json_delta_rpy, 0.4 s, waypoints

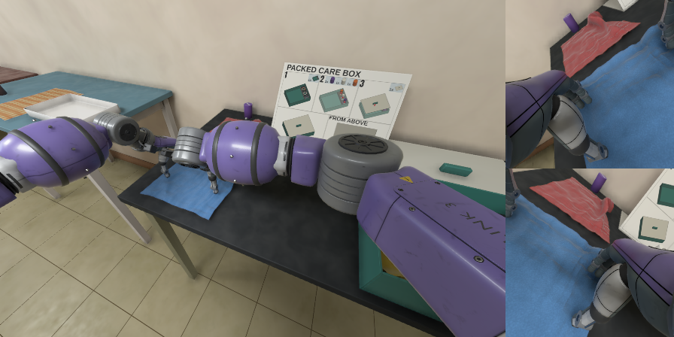R 591 94 29, 0 0 -100, 93 -38 0, 72, tips 15 3 125, 21 91 125, 4 90 125, -13 91 121. L 658 261 29, 0 0 -100, -92 38 0, 73, tips 15 -3 124, 21 -91 125, 4 -91 125, -12 -90 122. Base. Head 0 42. Camera 191 0 442, 74 0 -67, 0 -100 0

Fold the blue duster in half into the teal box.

{"right": {"position": {"x": 0.3, "y": 0.0, "z": -15.1}, "rotation": {"roll": 0.1, "pitch": -0.3, "yaw": 0.0}, "grip": 0.74, "thumb": {"thumb_x": 0.5, "thumb_y": 1.0, "thumb_z": 0.0}, "index": {"index_x": 0.0, "index_y": -1.4, "index_z": 0.0}, "middle": {"middle_x": 0.0, "middle_y": -1.4, "middle_z": 0.4}, "ring": {"ring_x": 0.0, "ring_y": -2.0, "ring_z": 0.0}}, "left": {"position": {"x": 0.5, "y": 0.3, "z": -15.4}, "rotation": {"roll": 0.1, "pitch": -0.3, "yaw": 0.1}, "grip": 0.74, "thumb": {"thumb_x": 0.0, "thumb_y": -1.6, "thumb_z": 0.0}, "index": {"index_x": -0.2, "index_y": 0.6, "index_z": -0.5}, "middle": {"middle_x": -0.1, "middle_y": 2.0, "middle_z": -0.2}, "ring": {"ring_x": 0.0, "ring_y": 1.5, "ring_z": 0.0}}, "head": {"pan": 0.0, "tilt": -0.1}}
